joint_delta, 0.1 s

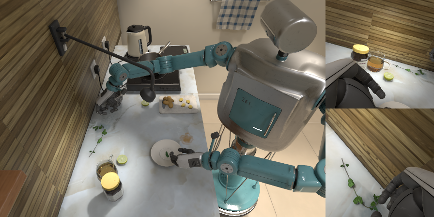R joints 53 57 -25 74 51 -77 31, 564 -518 106, -3 17 -99, 87 -48 -11, 8, tips 17 30 107, 18 63 108, 7 43 74. L joints 86 21 -97 89 -111 17 -99, 505 -119 129, -27 -77 -57, -95 32 1, 10, tips 15 -29 125, 15 -65 125, 6 -44 74. Torso joints 349. Camera 882 185 849, -50 -51 -70, -71 70 0

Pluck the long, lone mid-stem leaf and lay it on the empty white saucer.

R496507504514507490506501t500500500i500499500m500500500 L509503496502519499490500t500500500i500500500m500500500
